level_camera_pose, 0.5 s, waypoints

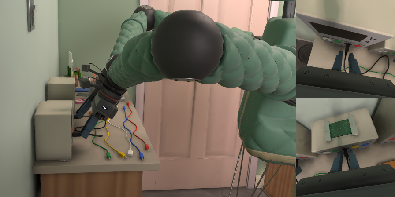R -213 389 1214, -61 78 -10, -17 0 99, 19. L -169 395 1050, -50 86 -9, -16 0 99, 18. Camera 448, 1 26 97, 100 -5 0
R447597554439578490483500599019 L458599512450586491484500599018

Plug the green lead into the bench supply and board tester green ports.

R450592557439579496495501600019 L461595512452586483467500594018
